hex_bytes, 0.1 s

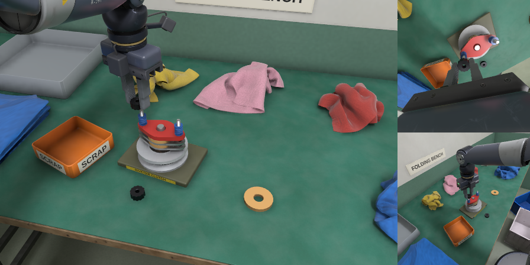R -125 405 589, 1 100 0, 82 -1 -58, 28. Camera 559, 0 64 77, 100 0 0

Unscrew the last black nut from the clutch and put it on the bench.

7158227ED7FE8028A1FFF
